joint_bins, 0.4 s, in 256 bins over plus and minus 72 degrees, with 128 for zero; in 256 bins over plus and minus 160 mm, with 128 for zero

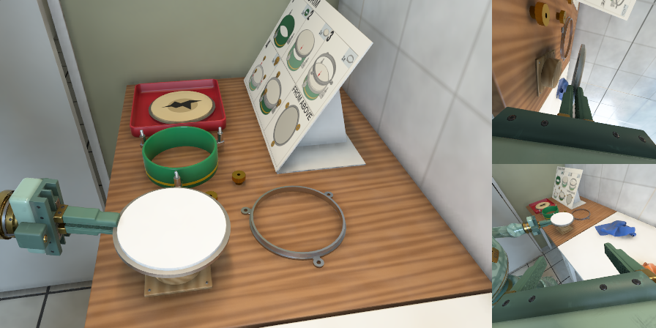R joints -3 49 7 136 -110 74 -63, 361 -187 276, 35 81 -47, 94 -34 11, 110. L joints -32 6 -4 114 -130 -10 48, 369 242 89, 99 0 -11, 11 -1 99, 6. Torso joints 390. Base. Camera 570 -142 504, -1 79 -62, 100 2 0

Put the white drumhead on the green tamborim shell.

128 128 128 128 128 128 128 255 123 132 145 135 130 134 135 0 127 128 128 128
